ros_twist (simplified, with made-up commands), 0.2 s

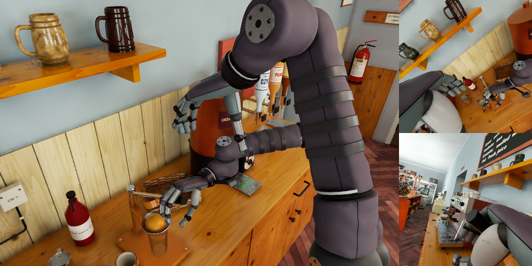R 523 155 317, -12 70 -71, 47 67 58, 30, tips 15 20 140, 21 66 142, 4 65 140, -12 66 136, -28 75 121. L 381 163 670, 0 0 -100, -100 0 0, 114, tips 15 24 137, 21 -109 141, 4 -109 141, -13 -110 136, -28 -111 118. Camera 98 535 953, 57 -65 -51, -75 -66 0

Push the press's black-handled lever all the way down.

right_twist: {linear: {x: -0.034, y: -0.019, z: -0.190}, angular: {x: -0.44, y: -0.48, z: 0.14}}
right_gripper: {position: 0.034}
right_thumb: {thumb_x: 0.000, thumb_y: 0.000, thumb_z: 0.000}
right_index: {index_x: -0.002, index_y: 0.005, index_z: 0.002}
right_middle: {middle_x: 0.000, middle_y: 0.000, middle_z: 0.000}
right_ring: {ring_x: 0.000, ring_y: 0.000, ring_z: 0.000}
right_little: {little_x: 0.003, little_y: -0.017, little_z: -0.002}
left_twist: {linear: {x: 0.000, y: -0.001, z: 0.000}, angular: {x: 0.00, y: 0.00, z: 0.00}}
left_gripper: {position: 0.114}
left_thumb: {thumb_x: 0.000, thumb_y: 0.000, thumb_z: 0.000}
left_index: {index_x: 0.000, index_y: 0.000, index_z: 0.000}
left_middle: {middle_x: 0.000, middle_y: 0.000, middle_z: 0.000}
left_ring: {ring_x: 0.000, ring_y: 0.000, ring_z: 0.000}
left_little: {little_x: 0.000, little_y: 0.000, little_z: 0.000}
